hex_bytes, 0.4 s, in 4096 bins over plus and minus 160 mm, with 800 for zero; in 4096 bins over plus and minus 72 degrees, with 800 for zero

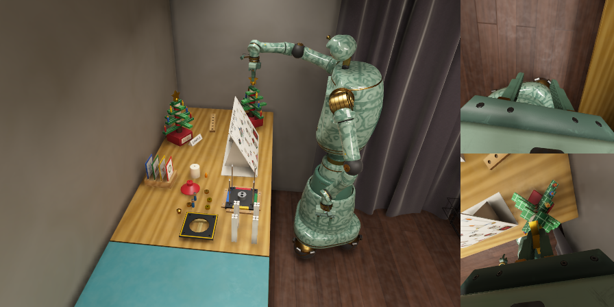R 154 835 2098, 0 100 -1, 27 1 96, 11. L 553 1458 1386, -1 98 -20, -96 5 27, 54. Base. Camera 1954, 0 56 83, 100 0 0

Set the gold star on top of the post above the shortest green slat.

7FF805892800800800FEE80080080080080080082C800800800
